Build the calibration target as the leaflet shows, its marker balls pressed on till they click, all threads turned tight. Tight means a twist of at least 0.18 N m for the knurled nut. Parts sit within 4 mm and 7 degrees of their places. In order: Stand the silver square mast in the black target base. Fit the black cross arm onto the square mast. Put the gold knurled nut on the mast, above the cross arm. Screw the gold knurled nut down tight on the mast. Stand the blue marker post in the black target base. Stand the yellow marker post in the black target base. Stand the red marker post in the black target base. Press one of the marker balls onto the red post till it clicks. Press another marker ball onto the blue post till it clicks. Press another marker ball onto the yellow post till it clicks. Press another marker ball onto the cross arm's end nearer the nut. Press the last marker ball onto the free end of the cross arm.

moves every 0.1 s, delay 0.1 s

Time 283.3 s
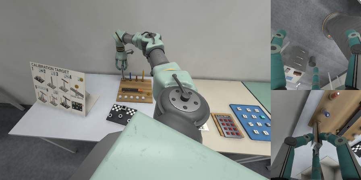C548 R476624423500600500493500400020t500485646i514508647m480511647e522553370 L394552216500600500552500585142t500582647i571459647m429459647e392518150 E441548

Rt500512494i482490490m518490491
R500497498i483492490
R500494498m517492491
R500489498
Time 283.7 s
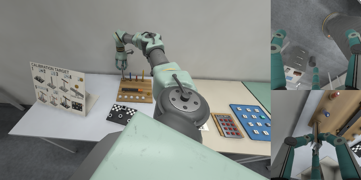C548 R476624423500600500493500400016t500487646i513506646m482509646e522553370 L394552216500600500552500585142t500582647i571459647m429459647e392518150 E441548

R501481498
R501475498
R501478499
hold
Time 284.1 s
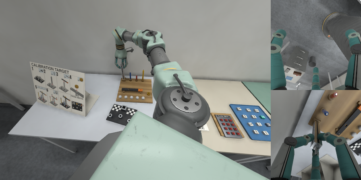C548 R476619423500600500493500400016t500487646i512506646m482509646e523551370 L395552216500600500552500585142t500582647i571459647m429459647e392518150 E441548

hold
R500496498
hold
hold
R502493487500501500500
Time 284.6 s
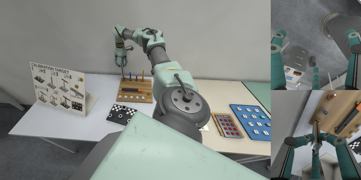C548 R476617423500600500493500400016t500487646i512506646m482509646e523550370 L394552216500600500552500585142t500582647i571459647m429459647e392518150 E441548

R503488474500503500500t500510495i483494491m518493491
R504485457500504500500
R506485445500504500500
R506488436500504501500
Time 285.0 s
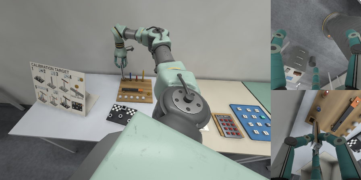C548 R477614415500600500490500400016t500487646i513506646m482510646e529548370 L395552216500600500552500585142t500582647i571459647m429459647e392518150 E441548

R506490431500505501500
R506492429500505500500
R506492429500505500500
R506492430499504500500
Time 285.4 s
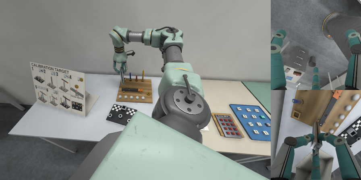C548 R478612395500600500485500401016t500487646i513506646m482510646e543548369 L394552216500600500552500585142t500582647i571459647m429459647e392518150 E441548

R507492430499504500500
R507493430499504500500
R507493429499505500500
R507494430500505500500
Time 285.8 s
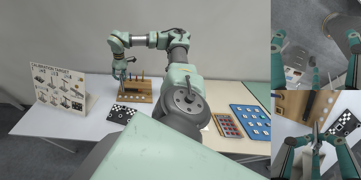C548 R480610374500600500481500402016t500487646i513506646m482510646e550548367 L394552216500600500552500585142t500582647i571459647m429459647e392518150 E441548

R506495431500505500500
R506498438499504500500
R505501446499504500500e491498502 Le500500501
R504504460499504500500i482495490m518493491
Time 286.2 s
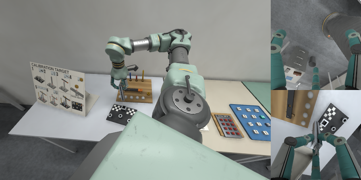C548 R481609354500600501476500403016t500487646i513506646m482510646e551549367 L394552216500600500552500585142t500582647i571459647m429459647e392518150 E441548

R503506472499505500500
R503505484
R502503492
hold
